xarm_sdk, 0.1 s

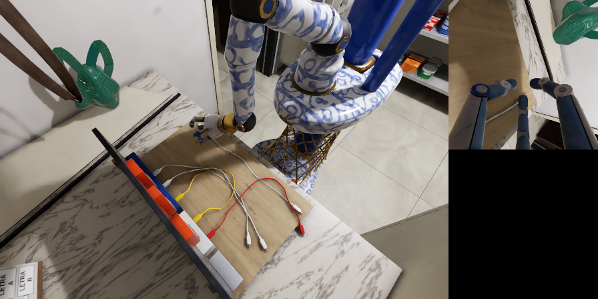R 484 -184 89, 38 -71 -59, -63 -67 41, 27, tips 0 -21 146, 19 11 147, -19 11 147. Base. Camera 678 315 772, -28 -44 -85, -79 61 -6
arm.set_servo_cartesian([484.1, -184.5, 88.9, 145.3, -44.5, -17.2])
arm.set_gripper_position(163)
arm.move_thumb(0.0, -21.4, 146.3)
arm.move_index(18.8, 10.8, 146.8)
arm.move_middle(-19.0, 10.6, 146.5)
base.move(0.0, 0.0, 0.0)

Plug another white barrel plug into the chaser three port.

arm.set_servo_cartesian([462.4, -189.9, 83.8, 145.3, -44.6, -26.8])
arm.move_index(18.7, 10.7, 146.9)
arm.move_middle(-19.0, 10.7, 146.5)
base.move(0.1, -0.1, 0.0)
